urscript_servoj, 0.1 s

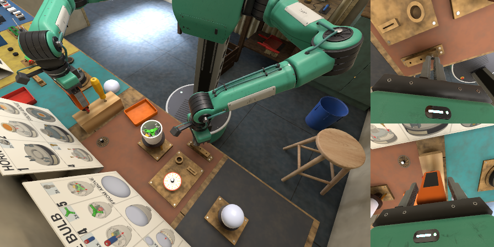R joints 92 35 -91 72 -88 91 -129, 721 -254 160, 0 0 -100, -24 -97 0, 70. L joints 99 34 -117 91 97 -68 9, 632 195 45, 0 0 -100, -71 -70 0, 8. Torso joints 593. Base. Camera 958 278 657, -52 -21 -83, -43 90 3
servoj([1.6131, 0.6109, -1.5886, 1.2639, -1.5432, 1.5808, -2.2482]) # right
rq_move(93) # right
servoj([1.7262, 0.5947, -2.0501, 1.5939, 1.6923, -1.1795, 0.1528]) # left
rq_move(237) # left
set_torso([0.593])
set_base([0.000, 0.000, 0.0000])

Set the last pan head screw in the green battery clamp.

servoj([1.7591, 0.5948, -2.0229, 1.5992, 1.7190, -1.2256, 0.1340]) # left
rq_move(255) # left
set_base([0.000, 0.000, 0.0001])
